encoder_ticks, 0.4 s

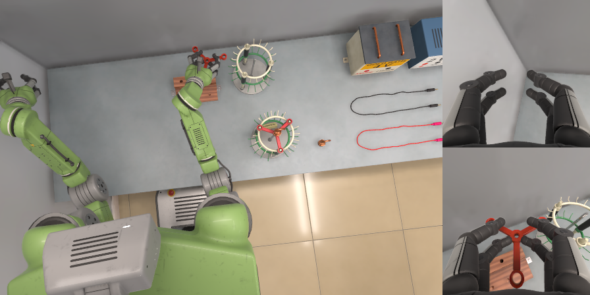R joints -12 -12 48 88 -1 -91 145, 630 -195 234, 76 -30 -57, -37 -93 0, 36, tips 18 -26 147, 18 26 147, -18 16 144, -18 -15 144. L joints 20 -18 84 77 26 -111 105, 560 416 388, 67 42 -61, 22 -90 -38, 34, tips 18 25 147, 18 -25 147, -18 -26 146, -18 27 146. Torso joints 729. Base. Camera 176 -218 1345, 11 1 -99, -12 -99 -2
1909,1908,2599,3053,2035,1015,3700,36,18,-26,147,18,26,147,-18,16,144,-18,-15,144,2273,1848,3001,2924,2347,781,3241,34,18,25,147,18,-25,147,-18,-26,146,-18,27,146,729,0,0,2048

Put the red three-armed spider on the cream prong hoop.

2030,1930,2608,3052,2056,979,3696,36,18,-26,147,18,26,147,-18,-1,137,-18,2,137,2272,1847,2999,2925,2346,784,3240,34,18,25,147,18,-25,147,-18,-26,146,-18,27,146,730,0,0,2048
